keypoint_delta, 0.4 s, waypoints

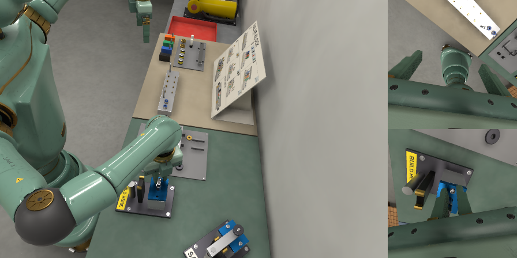R -12 686 366, 0 100 -6, 90 3 43, 17. L -127 507 883, 0 100 0, 33 0 -94, 110. Base. Camera 1653, 10 76 64, 99 -13 0

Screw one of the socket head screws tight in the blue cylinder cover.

R501501500512499506486499494 B500500500
